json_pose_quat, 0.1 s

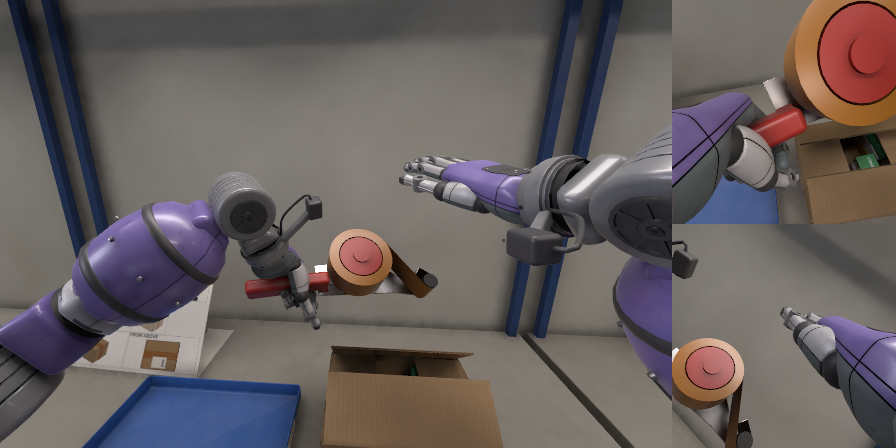R 541 -79 449, 64 18 -74, 66 36 66, 29, tips 55 104 74, 27 143 97, 5 153 102, -17 145 97. L 548 103 289, -16 -41 -90, -93 -25 27, 0, tips 17 -35 125, 20 -37 102, 6 -37 67, -9 -33 63. Base. Head 8 15. Camera 178 13 546, 96 14 -25, 14 -99 0
{"right": {"position": [0.541, -0.079, 0.449], "rotation": [0.239, 0.499, 0.789, 0.268], "gripper": 0.029, "thumb": [0.055, 0.104, 0.074], "index": [0.027, 0.143, 0.097], "middle": [0.005, 0.153, 0.102], "ring": [-0.017, 0.145, 0.097]}, "left": {"position": [0.548, 0.103, 0.289], "rotation": [0.218, 0.787, -0.574, 0.061], "gripper": 0.000, "thumb": [0.017, -0.035, 0.125], "index": [0.020, -0.037, 0.102], "middle": [0.006, -0.037, 0.067], "ring": [-0.009, -0.033, 0.063]}, "base": [0.000, 0.000, 0.000], "head": [0.141, 0.255]}

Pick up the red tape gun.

{"right": {"position": [0.540, -0.078, 0.450]}, "left": {"position": [0.548, 0.104, 0.290], "rotation": [0.219, 0.786, -0.575, 0.066], "thumb": [0.018, -0.054, 0.119], "index": [0.019, -0.029, 0.096], "middle": [0.007, -0.040, 0.062], "ring": [-0.009, -0.034, 0.062]}, "base": [-0.007, -0.033, -0.007], "head": [0.140, 0.257]}
